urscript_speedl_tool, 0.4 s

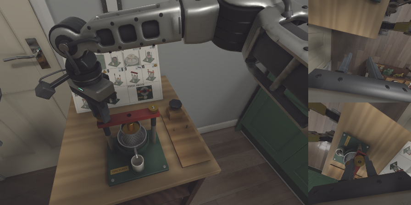R -147 308 281, 0 100 0, -83 0 56, 28. L -360 300 162, 0 100 0, 26 0 -97, 44. Base. Camera 1317, 0 68 73, 100 0 0

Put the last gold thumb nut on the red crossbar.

speedl(in_tool([-0.002, -0.001, 0.001, 0.00, 0.01, 1.97]), a=5) # right
rq_move(212) # right
speedl(in_tool([0.000, 0.000, 0.000, 0.00, 0.00, 0.00]), a=5) # left
rq_move(153) # left
set_base([0.000, 0.000, 0.000])
